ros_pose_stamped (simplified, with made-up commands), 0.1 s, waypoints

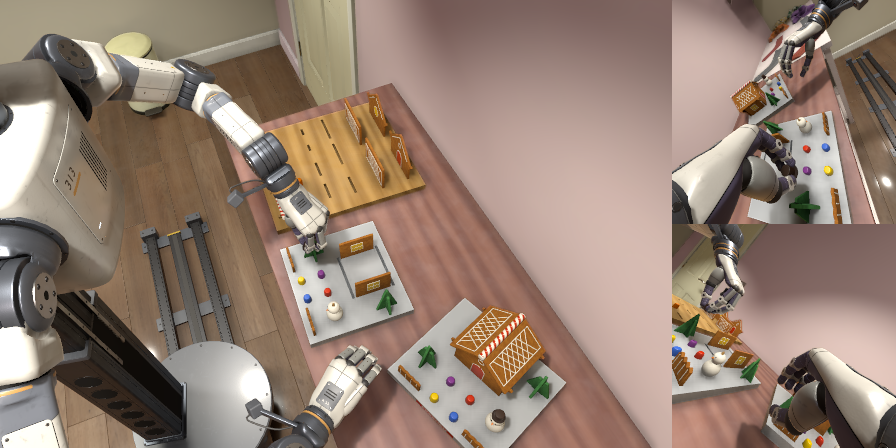R 490 -228 111, 46 49 -74, 52 53 67, 30, tips 15 24 124, 21 69 126, 4 69 125, -12 70 122, -27 72 109. L 439 52 133, 0 0 -100, -60 80 0, 9, tips 15 -32 125, 25 -55 126, 6 -58 125, -10 -42 58, -22 -41 53. Base. Camera 463 -589 1070, 4 59 -81, 98 -16 -7
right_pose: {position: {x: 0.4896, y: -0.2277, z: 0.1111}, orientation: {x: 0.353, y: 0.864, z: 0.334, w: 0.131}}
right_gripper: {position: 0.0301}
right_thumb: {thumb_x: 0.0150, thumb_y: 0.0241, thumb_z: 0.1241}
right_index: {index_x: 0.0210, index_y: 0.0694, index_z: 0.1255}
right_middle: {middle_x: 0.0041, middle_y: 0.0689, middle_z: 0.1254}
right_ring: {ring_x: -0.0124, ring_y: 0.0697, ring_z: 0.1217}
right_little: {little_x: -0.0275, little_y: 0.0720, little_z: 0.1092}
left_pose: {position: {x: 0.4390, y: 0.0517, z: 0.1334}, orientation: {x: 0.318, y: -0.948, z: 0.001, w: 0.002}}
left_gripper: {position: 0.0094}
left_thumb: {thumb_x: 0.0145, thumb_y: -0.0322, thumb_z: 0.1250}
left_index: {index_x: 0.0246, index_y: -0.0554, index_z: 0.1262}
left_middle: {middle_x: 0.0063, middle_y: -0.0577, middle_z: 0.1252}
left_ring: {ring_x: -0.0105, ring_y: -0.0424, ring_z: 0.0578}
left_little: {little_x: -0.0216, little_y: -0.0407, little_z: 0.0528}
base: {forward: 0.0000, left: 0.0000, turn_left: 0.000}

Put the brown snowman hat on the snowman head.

right_pose: {position: {x: 0.4893, y: -0.2274, z: 0.1105}, orientation: {x: 0.353, y: 0.864, z: 0.335, w: 0.131}}
right_gripper: {position: 0.0302}
right_thumb: {thumb_x: 0.0151, thumb_y: 0.0239, thumb_z: 0.1245}
right_index: {index_x: 0.0210, index_y: 0.0688, index_z: 0.1257}
right_ring: {ring_x: -0.0125, ring_y: 0.0702, ring_z: 0.1218}
right_little: {little_x: -0.0274, little_y: 0.0722, little_z: 0.1092}
left_pose: {position: {x: 0.4522, y: 0.0017, z: 0.1331}, orientation: {x: 0.326, y: -0.945, z: 0.001, w: 0.002}}
left_gripper: {position: 0.0000}
left_thumb: {thumb_x: 0.0166, thumb_y: -0.0419, thumb_z: 0.1227}
left_index: {index_x: 0.0226, index_y: -0.0484, index_z: 0.1237}
left_middle: {middle_x: 0.0062, middle_y: -0.0556, middle_z: 0.1251}
left_ring: {ring_x: -0.0107, ring_y: -0.0427, ring_z: 0.0574}
left_little: {little_x: -0.0212, little_y: -0.0407, little_z: 0.0528}
base: {forward: 0.0001, left: 0.0002, turn_left: 0.000}
